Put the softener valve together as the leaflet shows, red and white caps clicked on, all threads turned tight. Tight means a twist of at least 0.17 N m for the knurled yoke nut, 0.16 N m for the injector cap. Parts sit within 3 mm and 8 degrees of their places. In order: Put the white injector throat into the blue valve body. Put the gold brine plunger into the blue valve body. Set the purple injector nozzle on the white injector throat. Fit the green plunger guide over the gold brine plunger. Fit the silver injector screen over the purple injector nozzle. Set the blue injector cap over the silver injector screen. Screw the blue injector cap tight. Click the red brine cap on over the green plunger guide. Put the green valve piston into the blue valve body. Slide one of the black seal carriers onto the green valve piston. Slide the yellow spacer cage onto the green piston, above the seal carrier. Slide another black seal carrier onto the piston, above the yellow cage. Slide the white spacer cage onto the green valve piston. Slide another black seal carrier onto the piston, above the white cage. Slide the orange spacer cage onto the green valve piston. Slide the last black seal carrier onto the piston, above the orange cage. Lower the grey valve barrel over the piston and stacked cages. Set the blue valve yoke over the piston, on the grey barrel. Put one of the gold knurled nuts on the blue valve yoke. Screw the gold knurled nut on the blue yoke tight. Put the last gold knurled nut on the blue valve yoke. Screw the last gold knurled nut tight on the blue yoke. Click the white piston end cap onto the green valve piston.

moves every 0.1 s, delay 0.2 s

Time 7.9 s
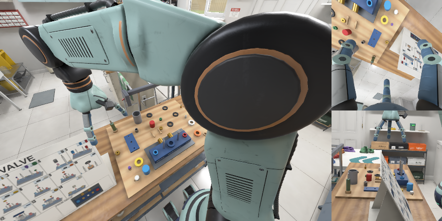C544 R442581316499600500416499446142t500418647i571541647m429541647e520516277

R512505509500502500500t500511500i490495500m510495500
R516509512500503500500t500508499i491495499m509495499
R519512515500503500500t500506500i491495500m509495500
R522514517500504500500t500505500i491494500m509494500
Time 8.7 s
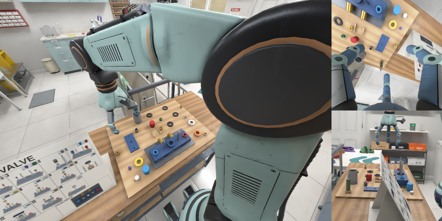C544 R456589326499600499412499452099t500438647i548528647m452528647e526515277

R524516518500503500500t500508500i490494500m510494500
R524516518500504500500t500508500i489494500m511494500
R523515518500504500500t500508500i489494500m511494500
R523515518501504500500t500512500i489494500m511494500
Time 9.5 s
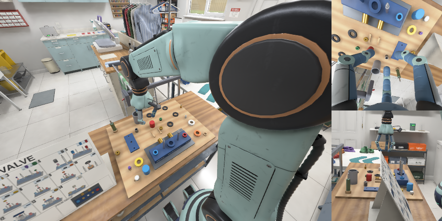C544 R475603341499600500407499462049t500460647i525514647m475514647e530514278

R523516518500503499500t500512500
R523516518501503499500t500507497i488493495m512493495
R524516518501504500500t500504500i499500500m501500500
R524515518500504500500
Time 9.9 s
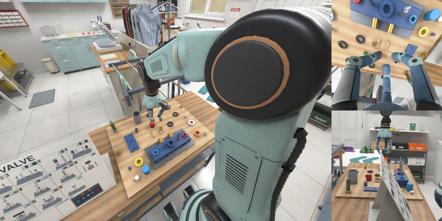C544 R487611350500600499405499468026t500478647i518510647m482510647e530515281

R524516519500504499500
R523516519501504499500i502501500m498501500
R523516518501504500500
R523515518500503500500
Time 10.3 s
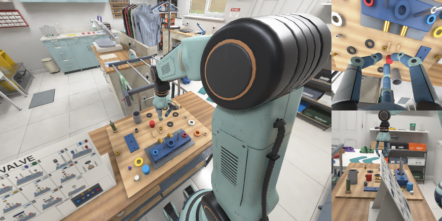C544 R498618358500600499404500474023t500480647i517510647m483510647e530517286

R524515518500504500500
R524516519501504500500
R523516518501504499500
R523516518500504499500
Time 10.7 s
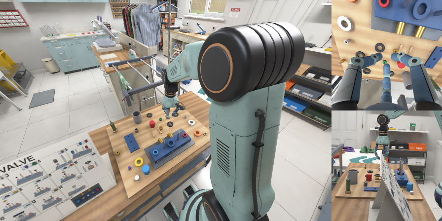C544 R508624366499600500402499480024t500480647i517510646m483510646e530519293

R524516518500503500500
R524516518500503500500
R523515518501504500500
R523516518501504499500
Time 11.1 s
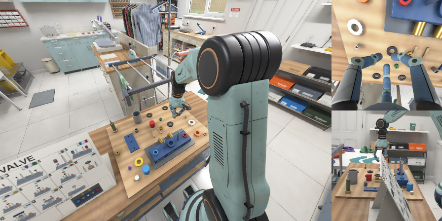C544 R519631374499600500401499485024t500480647i517510646m483510646e531523300

R524516518500504499500
R524516518500504500500
R522515517500504500500
R519513515501503500500
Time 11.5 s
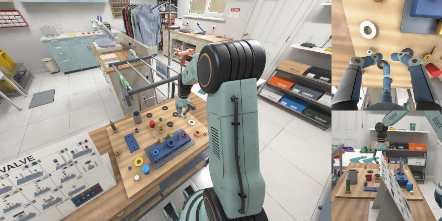C544 R529638382500600499400500491024t500480647i517510646m483510646e534528309

R516511513501503500500
R513509510
R509508507500501499500
R505507504
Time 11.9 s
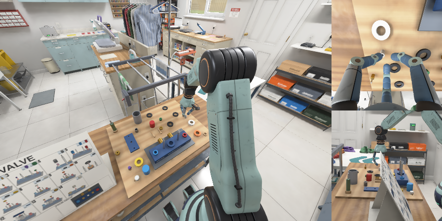C544 R537644389499600500400499495024t500480647i517510646m483510646e537532316

R502504501
hold
hold
hold
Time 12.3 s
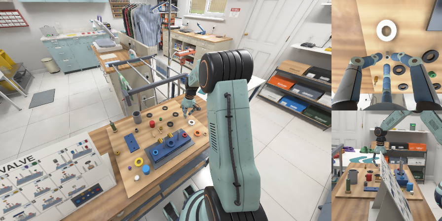C544 R539646390500600500400500496024t500480647i517510646m483510646e538534318

R499506501
R498512501
R498513501
R499510500
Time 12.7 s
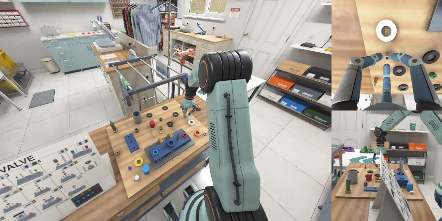C544 R539648390500600500400500496024t500480647i517510646m483510646e538535319

R500506500
hold
hold
Rt500506499i496498500m504498500
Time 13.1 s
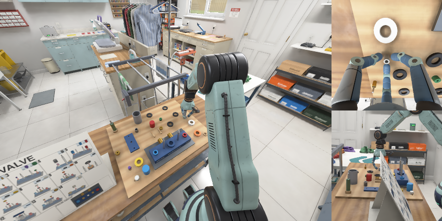C544 R538652390500600500400500496024t500480647i517510646m483510646e537537321

hold
Rt500505500i496498500m504498500
Rt500504500i496498500m504498500
Rt500504500i496498500m504498500
Rt500505500i496497500m504498500
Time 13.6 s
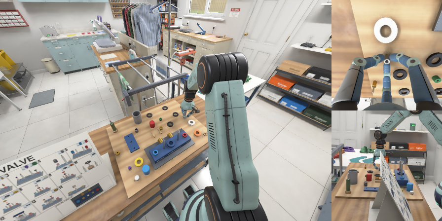C544 R538652390500600500400500496015t500486646i514508646m486508646e537537321

Rt500502499i496497498m504498498
Rt500508495i489493493m511493493
Rt500513492i483490488m517490488
Rt500514492i482490488m518490488
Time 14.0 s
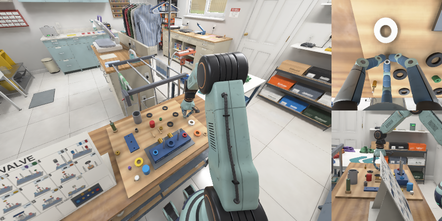C544 R538652390500600500400500496010t500488647i512507647m488507647e537537321

Rm517490489
hold
hold
R496492494
R492484487
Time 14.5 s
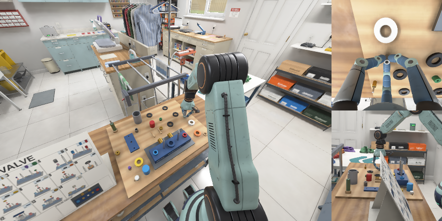C544 R538652390500600500400500496008t500489646i511506646m490506646e537537321

R484480477
R478479468
R474478463
R473477461
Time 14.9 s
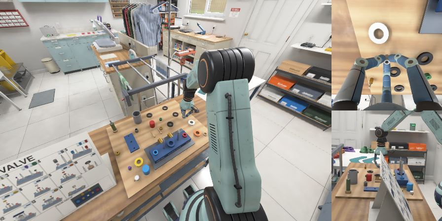C544 R535646385500600500400500496008t500489646i511506646m490506646e536532315

R472477460
R472477460
R472477460
R473477460
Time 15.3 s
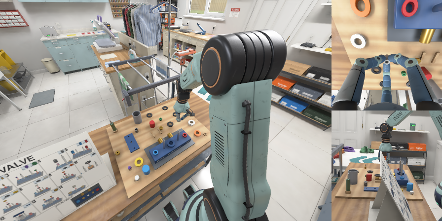C544 R523636368500600501400500496008t500489646i511506646m490506646e533522299

R472477459
R472477459
R472477460
R472477461
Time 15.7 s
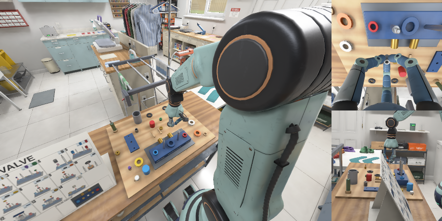C544 R512627353500600501400501496008t500489646i511506646m490506646e533515281

R472477460
R472478460
R471482459500500501500
R472492461
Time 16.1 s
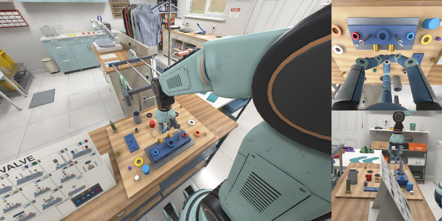C544 R499616333501600500400501496008t500489646i511506646m490506646e538511268

R480517473
R490539487
R495547496
R498543499
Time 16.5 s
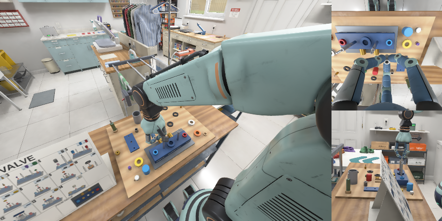C544 R488613319500600502400500496008t500489646i511506646m490506646e543511264

R500533500
R500522500
R500511499
hold
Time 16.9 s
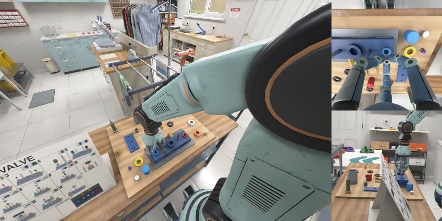C544 R487633316500600500400500496008t500489646i511506646m490506646e535512272

R500500500
hold
hold
R501500500
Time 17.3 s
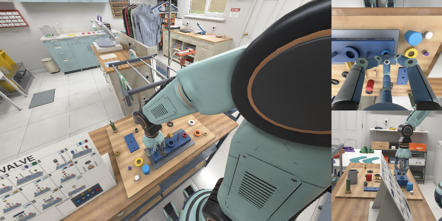C544 R487636316500600500400500496008t500489646i511506646m490506646e533513273

R503501500
R502503500
R501505500
R500506500
R500506500
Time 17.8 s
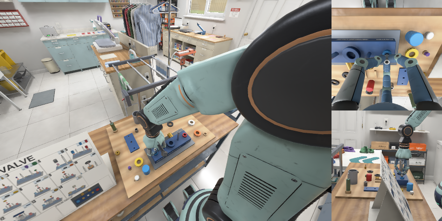C544 R487636316500600500400500496008t500489646i511506646m490506646e533513273

R500506500
R500506500
R500505500
R500503500m516490490
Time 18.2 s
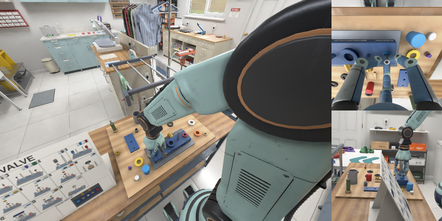C544 R487639316500600500400500496008t500489646i511506646m490506646e532513275

R500500500
hold
R500500500
hold
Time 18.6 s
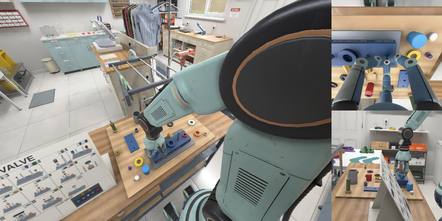C544 R487640316500600500400500496008t500489646i510506646m489506646e531514275

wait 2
Rt500509495i490494494m510494494
Rt500501499i498499499m502499499
Rt500498500i501501500m499501500
Rt500497500i503502500m497502500
Rt500495500i504503500m495503500
Rt500495500i505503500m495503500
hold
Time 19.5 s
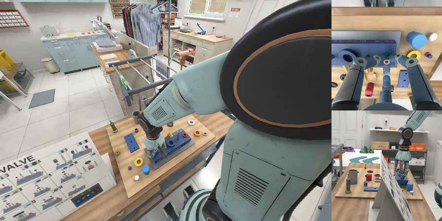C544 R488640316500600500400500496013t500486646i512507646m487507646e531513275

Rm499501500
hold
hold
R500489500
R500477500
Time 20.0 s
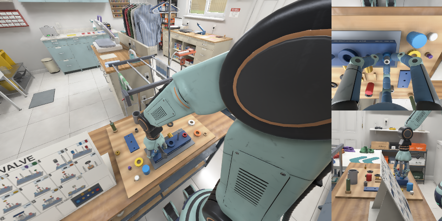C544 R488640316500600500400500496023t500481646i517510646m483510646e531514275

R500465499
R500457500
R502453505
R505455511t500499500
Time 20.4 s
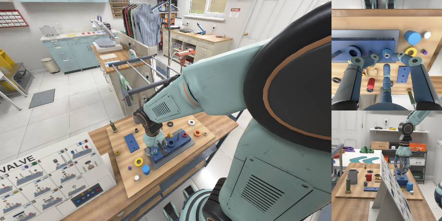C544 R487631316499600501400500496023t500481646i517510646m483510646e536512270

R511472526
R517492540
R519507546m500500501
R520514547500500499500
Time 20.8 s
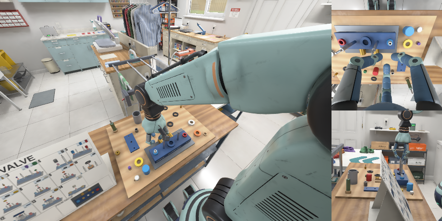C544 R490613322499600501400499496023t500480646i517510646m483510646e542511264

R521516546
R520516546
R520516547
R520516547
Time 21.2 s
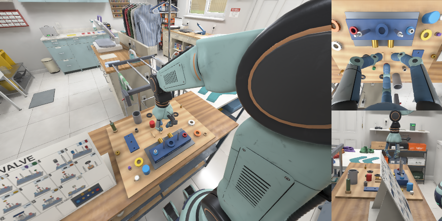C544 R497617339500600499400500496024t500480646i517510646m483510647e535513274

R520516547
R520516547
R521516547
R521516547
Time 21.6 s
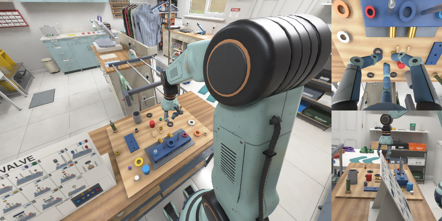C544 R507624362500600499400500496024t500480646i517510646m483510647e531518290

R520516547
R520516546
R520516547
R519516546
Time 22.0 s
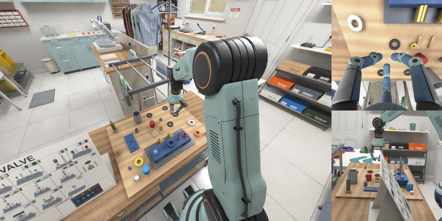C544 R516630382500600500400500496024t500480646i517510646m483510647e530527306

R520516547
R520516546
R518515542500500500500
R516513536
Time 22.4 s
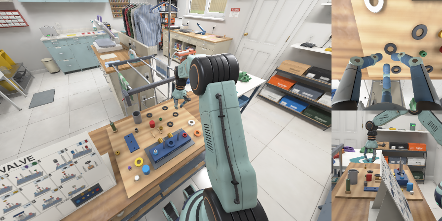C544 R525636402500600500400500496024t500480646i517510646m483510647e533539323

R511511526
R507510516
R503506507
hold
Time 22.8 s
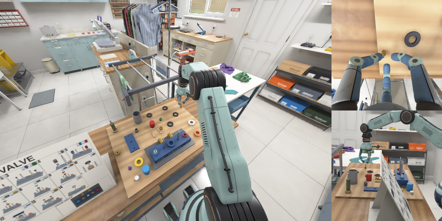C544 R532642417500600499400500496024t500480646i517510646m483510647e536554335

hold
hold
R500509499
R500519499
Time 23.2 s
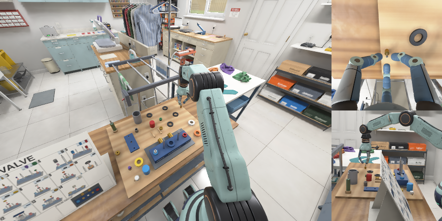C544 R533644419500600500400500496024t500480646i517510646m483510647e537556336

R500521499
R500517499
R500510500
hold
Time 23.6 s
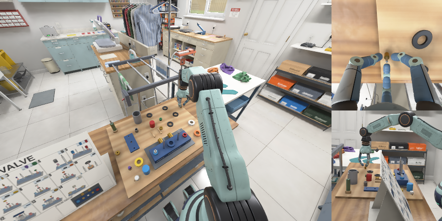C544 R533650419500600499400500496024t500480646i517510646m483510647e536558337

hold
Rt500504501i497498501m505497500
hold
Rt500505500i496498500m505497499
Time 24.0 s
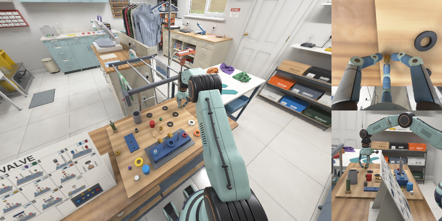C544 R533652419500600500400500496023t500480646i517510646m483510647e536559338

Rt500506500i495497500m506497500
Rt500506500i495497500m505497500
Rt500503500i495497500m503498500
Rt500505497i493496496m507495495
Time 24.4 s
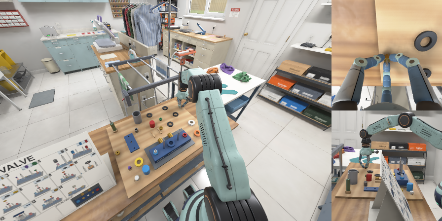C544 R533652419500600500400500496012t500486647i513508647m489506647e536559338

Rt500511493i486492490m515491490
Rt500516490i481489486m520489485
Rm519490487
Rt500514492i482490488
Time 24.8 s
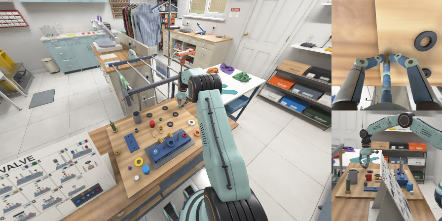C544 R533652419500600500400500496008t500488646i511507646m490505647e536559338

hold
hold
R499494494
R499488485
R499485473
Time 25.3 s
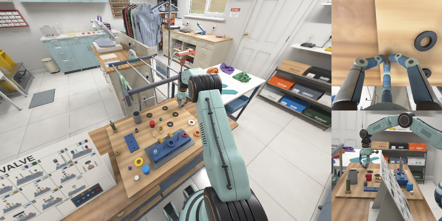C544 R533652419500600500400500496008t500488646i511507646m491506646e536559338

R499487461
R498488455500500500500
R498488452
R498488450
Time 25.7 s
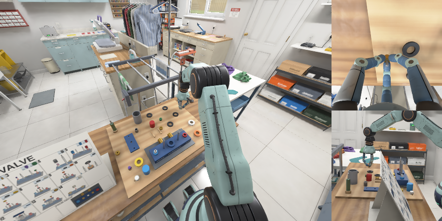C544 R532648410500600500400500496008t500488646i511507646m491506646e536547329

R498488451
R498488451
R498488451
R498487451
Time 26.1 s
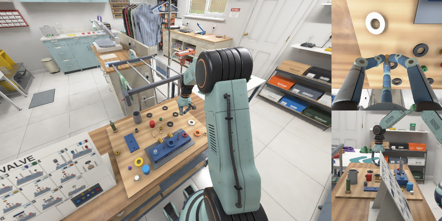C544 R531642387500600501400500496008t500488646i511507646m491506646e535531314

R498487451
R498488451
R498488452m517489488
R499491456
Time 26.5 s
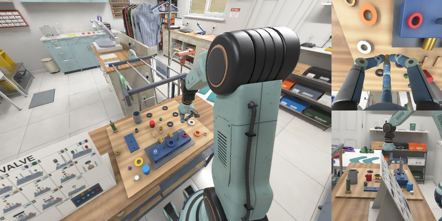C544 R530637365500600501400500496008t500488646i511507646m491506646e535520296

R499495463
R499504477
R499511489
R500509496
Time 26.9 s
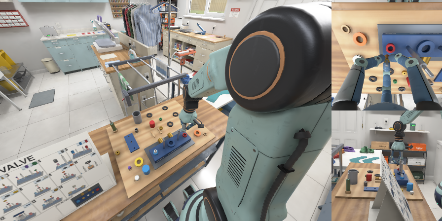C544 R530633348500600501400500496008t500488646i511507646m491505646e536514280

hold
R500500500
hold
hold
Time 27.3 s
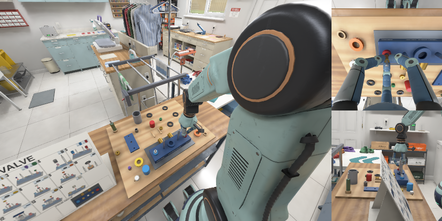C544 R530636343500600500400500496008t500488646i511507646m491505646e536514279

R500502501
R500504501
R500505501
R500505501
